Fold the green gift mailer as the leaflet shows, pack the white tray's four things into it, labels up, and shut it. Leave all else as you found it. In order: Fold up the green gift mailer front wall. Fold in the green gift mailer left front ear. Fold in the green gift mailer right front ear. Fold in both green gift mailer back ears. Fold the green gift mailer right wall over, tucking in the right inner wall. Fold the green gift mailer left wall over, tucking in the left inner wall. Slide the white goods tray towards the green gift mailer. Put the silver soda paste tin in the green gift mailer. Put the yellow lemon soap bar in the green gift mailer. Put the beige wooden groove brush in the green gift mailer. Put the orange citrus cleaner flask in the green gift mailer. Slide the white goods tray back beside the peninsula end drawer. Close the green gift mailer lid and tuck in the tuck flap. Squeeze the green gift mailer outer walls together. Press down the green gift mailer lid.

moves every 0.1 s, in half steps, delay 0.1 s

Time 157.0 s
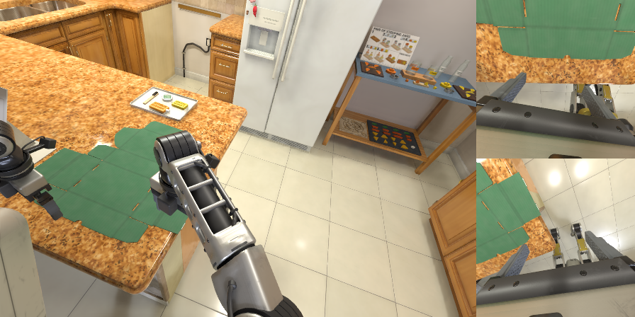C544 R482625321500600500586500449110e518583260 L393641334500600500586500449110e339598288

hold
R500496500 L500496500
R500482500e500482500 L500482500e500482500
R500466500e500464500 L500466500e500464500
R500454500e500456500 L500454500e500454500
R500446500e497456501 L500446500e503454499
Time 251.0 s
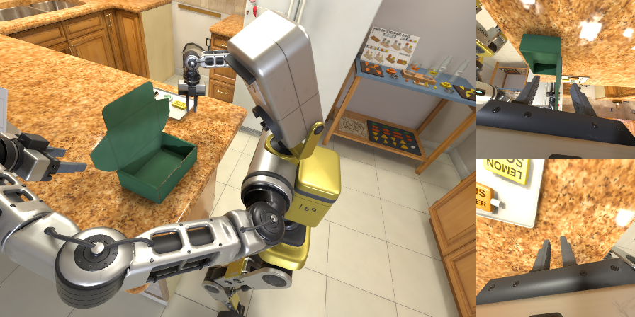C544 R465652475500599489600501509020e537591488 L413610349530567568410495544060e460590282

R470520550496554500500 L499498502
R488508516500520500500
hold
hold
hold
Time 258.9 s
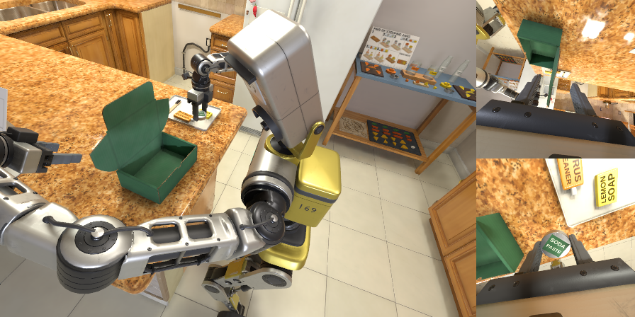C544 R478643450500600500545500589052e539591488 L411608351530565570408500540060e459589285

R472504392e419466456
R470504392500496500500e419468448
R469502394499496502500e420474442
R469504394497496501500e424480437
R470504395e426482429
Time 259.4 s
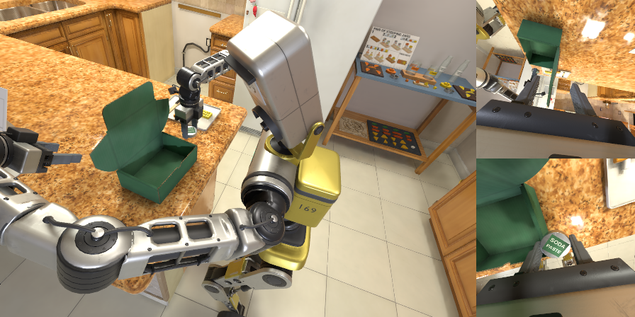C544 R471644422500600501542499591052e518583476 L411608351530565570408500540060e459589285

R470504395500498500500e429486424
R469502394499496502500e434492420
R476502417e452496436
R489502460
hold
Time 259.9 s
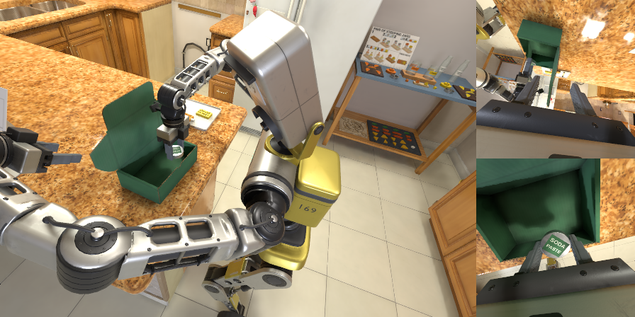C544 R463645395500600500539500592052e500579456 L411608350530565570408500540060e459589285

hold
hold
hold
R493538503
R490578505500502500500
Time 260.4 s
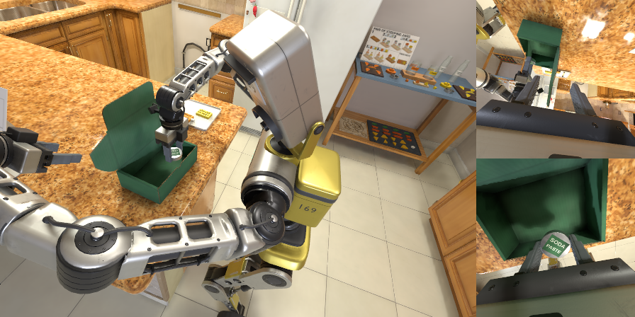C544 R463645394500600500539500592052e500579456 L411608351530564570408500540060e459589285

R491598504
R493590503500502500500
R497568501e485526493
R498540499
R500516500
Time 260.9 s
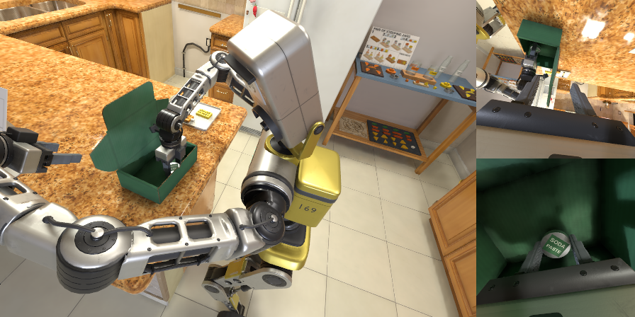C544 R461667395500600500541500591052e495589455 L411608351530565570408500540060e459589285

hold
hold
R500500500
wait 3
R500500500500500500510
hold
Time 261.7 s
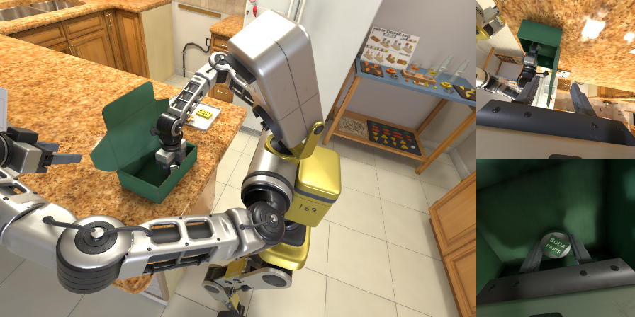C544 R461668395500600500541500591052e494590455 L411608351530564570408500540060e459589285

hold
hold
R500484500
R503444499
R505410499
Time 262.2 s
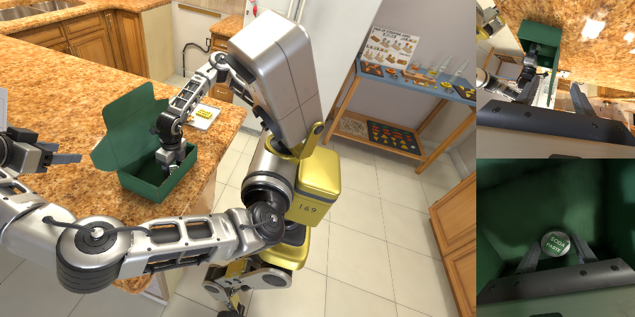C544 R461666395500600500541500591062e494589455 L411608351530564570408500540060e459589285

R508396498
R510408511
R517436545e542470535
R526464577
R530486593
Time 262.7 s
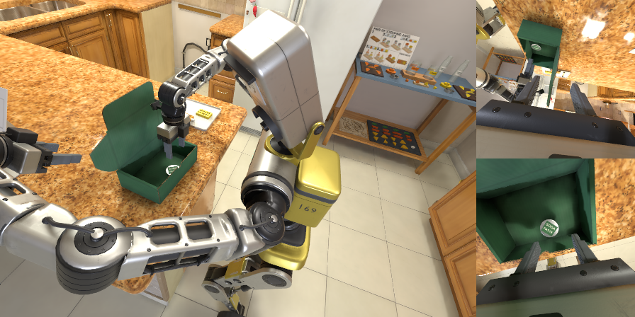C544 R464644401500600500541500591062e502579459 L411608350530564570408500540060e459589285

R531498599
R530502600e571516569
R532502601501498498500e575518562
R532500601e578524557
R530502600e578528550
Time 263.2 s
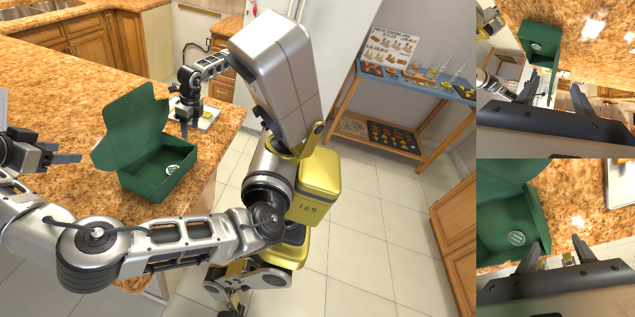C544 R473643427500600499540501592062e521583478 L411608351530564570408500540060e459588285

R530502600
R527504601
R525512602
R519520603
R513526602500498500500
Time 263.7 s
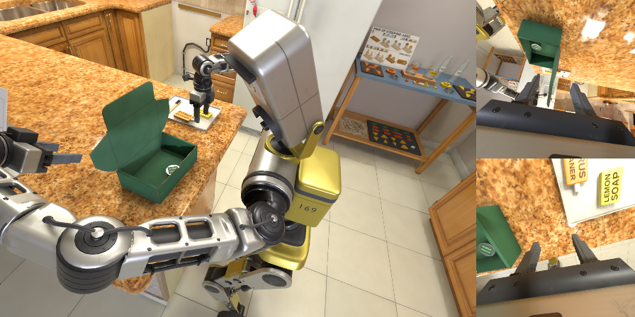C544 R480645455500600499540501592062e542592489 L411608351530564570408500540060e459589285

R510528600e549526511
R510530600503498499500
R510530600
R510530600502498501500
R506526586
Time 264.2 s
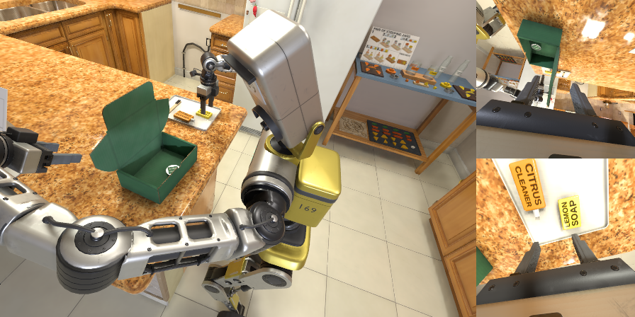C544 R483652482500600499538500592062e554600492 L411608351530564570408500540060e459589285

R504514547
R502504513501500498500
hold
hold
hold
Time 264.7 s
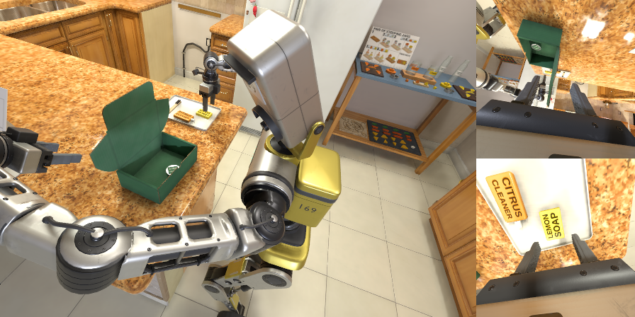C544 R484655491500600500538500593062e556603493 L411608351530565570408500540060e459589285

hold
R498498499
R497498498
R498498499
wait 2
R498536499
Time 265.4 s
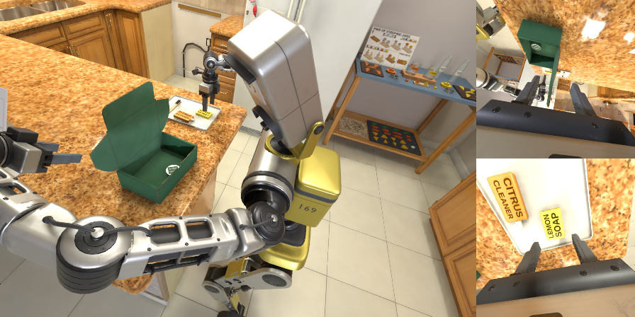C544 R484655490500600500538500593062e556603493 L411608351530565570408500540060e459589285

R498570499
R500570500
R500544500
R500520500
hold
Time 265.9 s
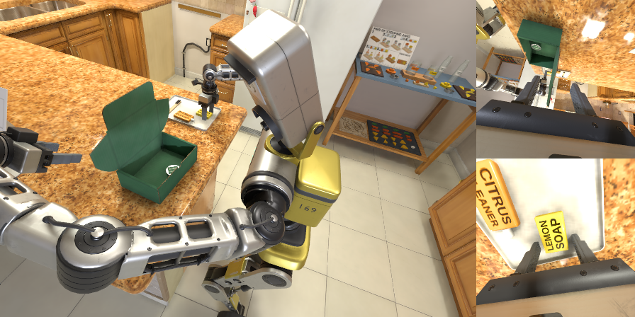C544 R484668490501600500538500593062e555605493 L411608351530565570408500540060e459589285

hold
R500500500500500500475
hold
hold
hold
R500494500
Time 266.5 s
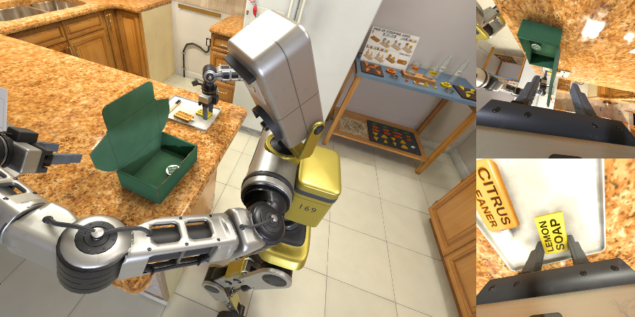C544 R484668490500600500538500593044e555605493 L411608351530565570408500540060e459589285

R498456499500500500504
R498418492e504478498
R497416463
R494436433
R490456412
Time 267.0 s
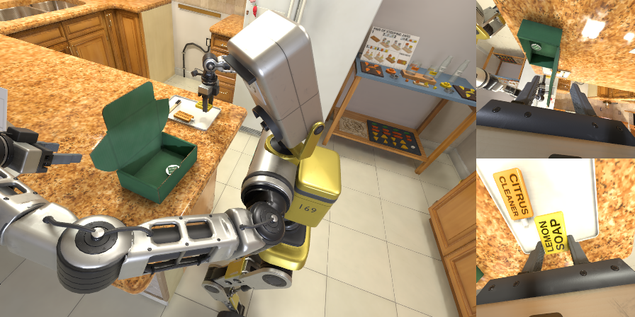C544 R483654485500600500538500593044e555602493 L411608351530564570408500540060e459589285

R489468402500502500500
R490472398
R490474398e456464487
R484478399e449460483
R479482400e438464479
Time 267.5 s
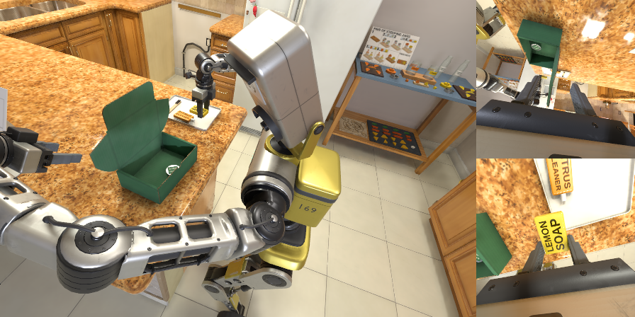C544 R480645459500600501538499592044e546595491 L411608351530565570408500540060e459589285

R468490403e428466472
R458498404e420466463
R453502404e417472456
R452502405499502502500e418476450
R451502407e421480445
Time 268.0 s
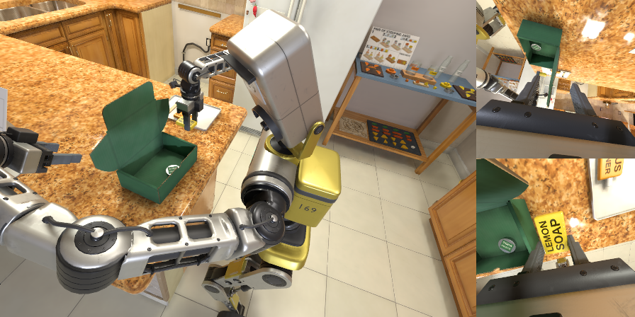C544 R470643432501600500539499592044e526586482 L411608351530565570408500540060e459589285

R453504408e424484437
R453504408e427488432
R451502407e432492428
R452502405e435496423
R457504413e444500426
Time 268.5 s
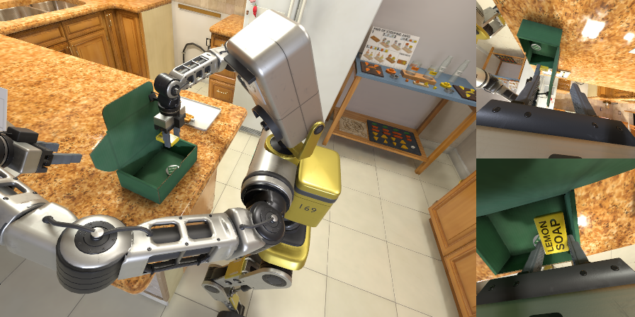C544 R457644407500600500539500592044e505582464 L411608351530565570408500540060e459589285

R472502446
hold
hold
hold
R500500500
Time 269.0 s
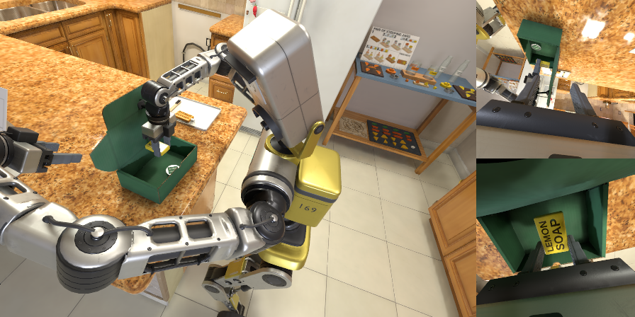C544 R452645398500600500539500592044e497582454 L411608351530565570408500540060e459589285

hold
R497520501
R493558503
R492588505
R492596505
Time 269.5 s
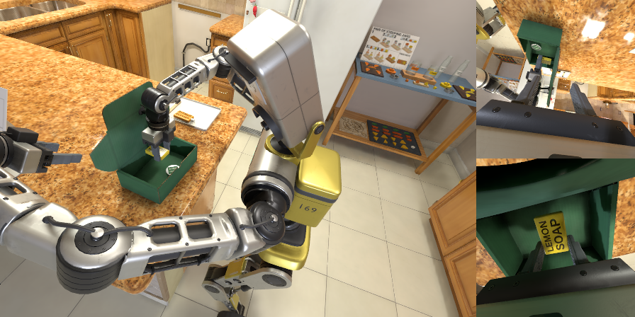C544 R452653398500600500539500592044e496584454 L411608351530565570408500540060e459589285

R495580501
R497554501e491518495
R500528500e496506495
hold
hold
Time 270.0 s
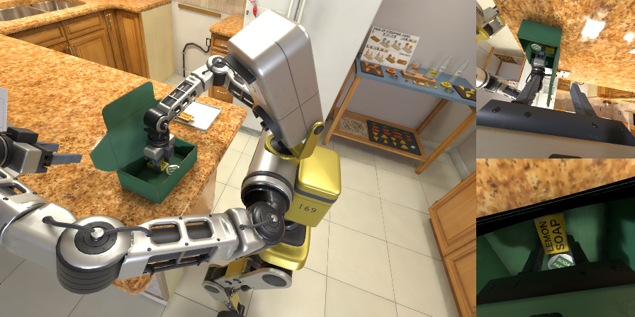C544 R451668399500600500539500592044e493592453 L411608351530565570408500540060e459589285

hold
R500502500500500500510
R500502500500500500509
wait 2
R500494500
R503454499
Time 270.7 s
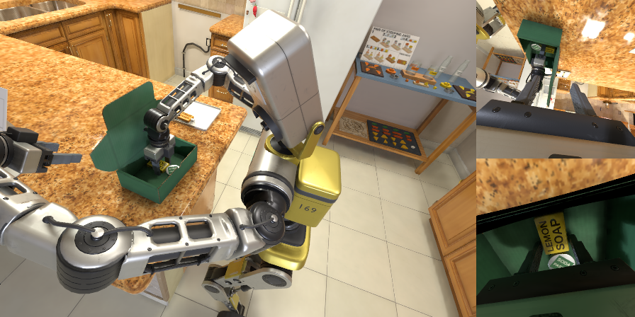C544 R451668399500600500539500592053e493593454 L411608351530565570408500540060e459589285

R504408498
R507386500
R512392507500502500479
R529428541498512499500e542462535
R547466576499522497500
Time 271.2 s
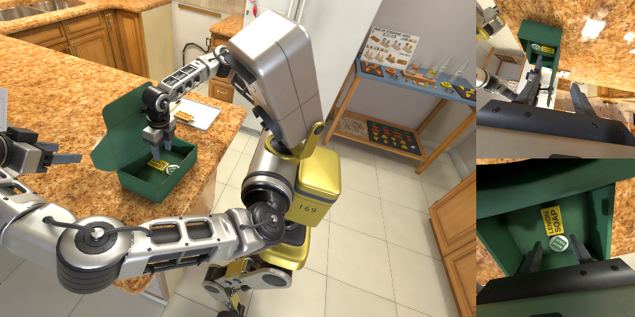C544 R452647399499600500540500592049e497583455 L411608351530564570408500540060e459589285

R557490595501528498500
R557500598500530500500
R557502598500530500500e584508574
R559502599501528498500e588510568
R560502598501528498500e592518561
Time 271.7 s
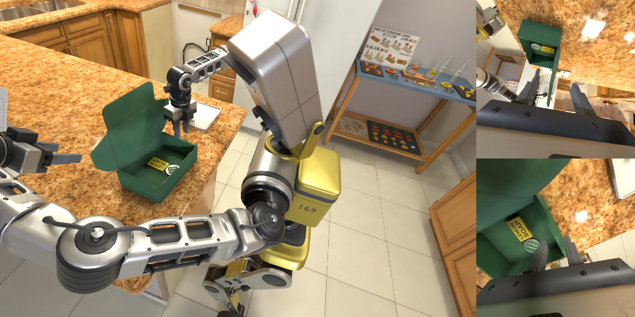C544 R466642423499600499561501579032e517581475 L411608351530564570408500540060e459589285

R557502598501530498500e593528555
R544504601501532498500e587536546
R523508605501536498500e571534534
R482514599501542498500e533520515
R445518591501548498500
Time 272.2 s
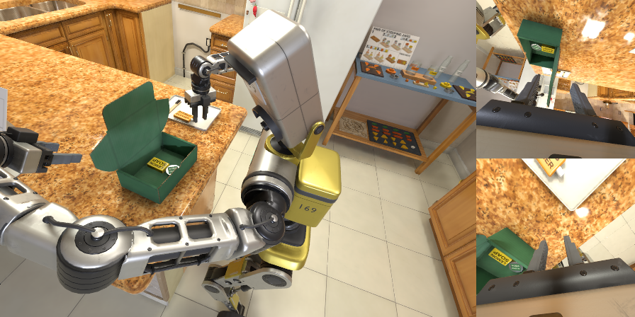C544 R479643449500600499581501559032e540589488 L411608351530564570408500540060e459589285

R427522585503550499500
R421522583502550501500
R421522583502548501500
R421522583502548501500
R419522582502548501500e432504473
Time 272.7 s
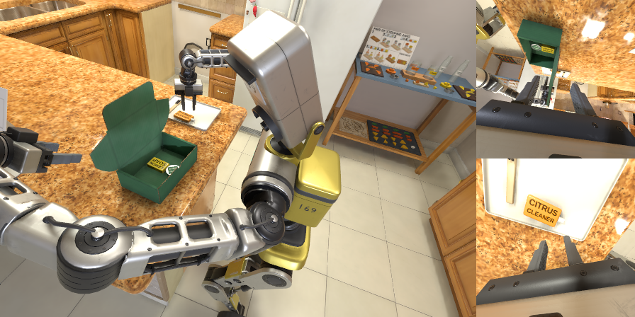C544 R462649473500600499598500517032e532591487 L411608351530565570408500540060e459589285

R421520580502548501500
R428518571502542501500
R435518564502538501500
R447514552502530501500
R469508528502518501500
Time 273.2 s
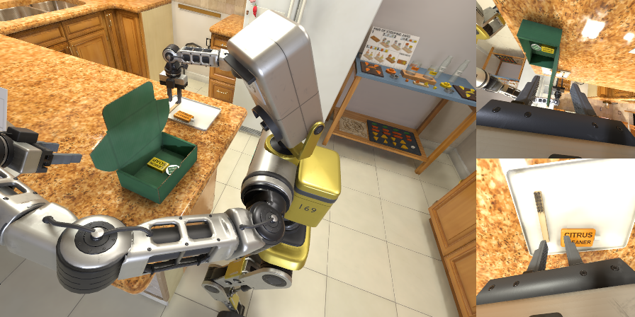C544 R443654493501600499597499476032e513595478 L411608351530565570408500540060e459589285

hold
hold
hold
R501538505
R504570509
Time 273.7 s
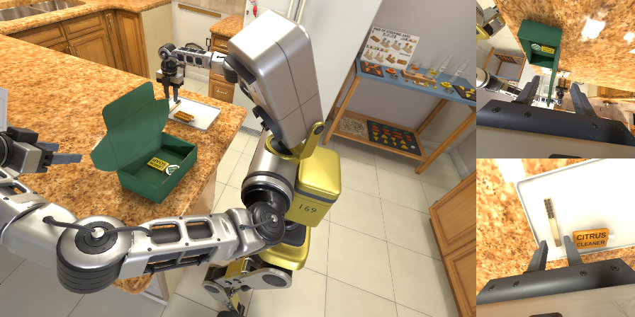C544 R440655497500600500595500469032e508598474 L411608351530565570408500540060e459589285

R505570508
R502544501
R501520498
R498506499499500502477
hold
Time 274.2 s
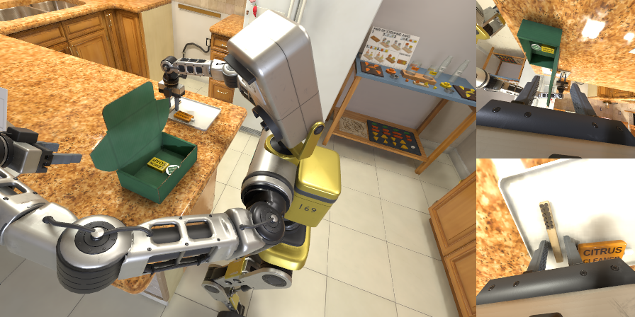C544 R440668498500600500595500469032e508604475 L411608351530564570408500540060e459589285

hold
hold
R502492501
R503454499500500500494
R508416491500498500504
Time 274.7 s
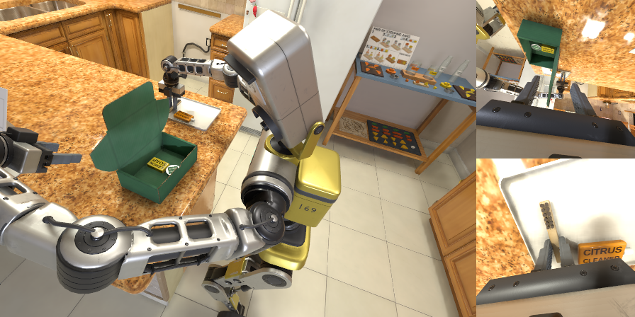C544 R440667498500600499595500469015e508604476 L411608351530565570408500540060e459589285

R527418467500484500500
R548448445501468498500e565450532
R562468433501458498500
R571476422498454499500
R575482415498452499500
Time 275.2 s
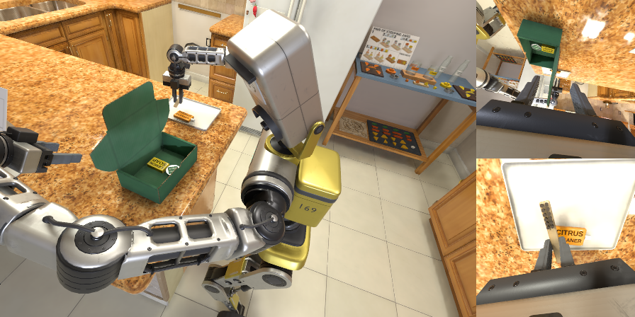C544 R451651486500600501600500493015e521592482 L411608351530564570408500540060e459589285

R575482415498450499500
R575482415498450499500
R575482415498452499500e547494512
R574482414499452497500
R572484413499450497500
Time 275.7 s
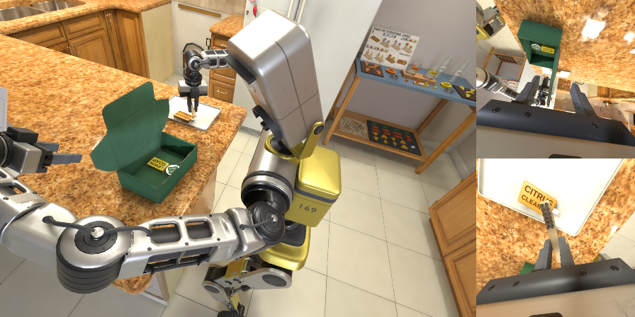C544 R471646463499600500593501537015e538590488 L411608351530564570408500540060e459589285

R550488406498450499500
R516492397498452499500
R483498394499456497500e428464465
R459504395499460497500e411462453
R450506397500462500500e407472445
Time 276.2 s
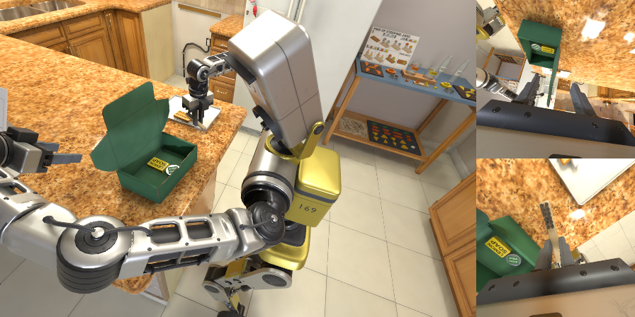C544 R476643437500600500569499572015e533586485 L411608351530565570408500540060e459589285

R448506398499464502500e408482439
R448504398497464501500e411488431
R447504399497464501500e417494428
R462504428499474502500
R484504469
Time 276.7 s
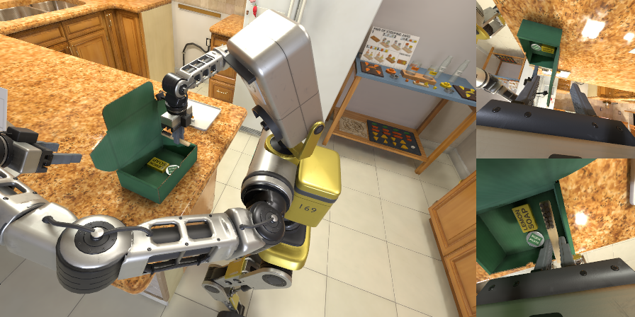C544 R463645410501600500542500591015e509580468 L411608351530565570408500540060e459589285

R496500495499498502500
hold
R500500500
hold
hold
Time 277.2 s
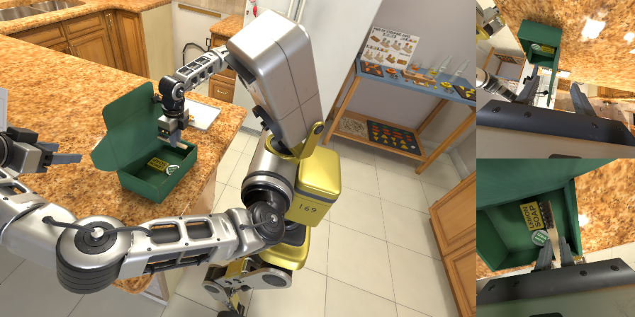C544 R462645408500600500539500592015e506581465 L411608351530564570408500540060e459589285

R501500503
hold
hold
hold
R496540502
R492580505
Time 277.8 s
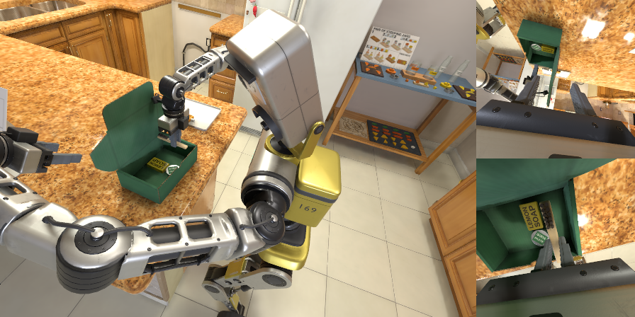C544 R462645409500600500539500592015e506581465 L411608351530564570408500540060e459589285

R490598505
R492590502e480538497
R497568501e486526496
R499540502
R500518500
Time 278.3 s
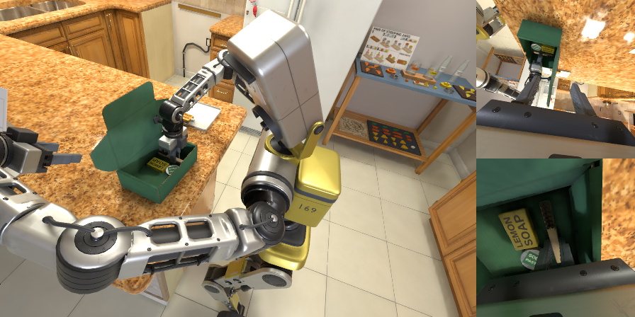C544 R460667410500600500539500592015e501590465 L411608351530565570408500540060e459589285

hold
hold
R500502500500500500510
R500502500500500500509
hold
